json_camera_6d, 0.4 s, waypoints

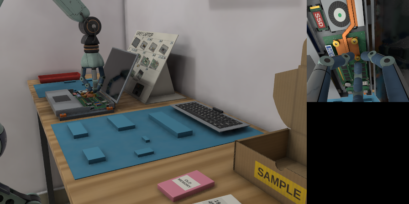R -245 -56 1251, 1 96 27, 97 5 -22, 16, tips 0 -16 146, 14 7 146, -13 8 146. Base. Camera 345, -2 -96 -28
{"arm": {"position": [-0.245, -0.056, 1.251], "rotation": [0.222, -0.270, 0.937, 0.975, 0.048, -0.217], "gripper": 0.016, "thumb": [0.000, -0.016, 0.146], "index": [0.014, 0.007, 0.146], "middle": [-0.013, 0.008, 0.146]}, "base": [0.000, 0.000, 0.000]}

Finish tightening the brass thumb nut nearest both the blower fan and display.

{"arm": {"position": [-0.250, -0.059, 1.264], "rotation": [-0.648, -0.199, 0.735, 0.762, -0.189, 0.620], "gripper": 0.017, "thumb": [0.000, -0.017, 0.146], "index": [0.015, 0.007, 0.146], "middle": [-0.014, 0.008, 0.146]}, "base": [0.000, 0.000, 0.000]}
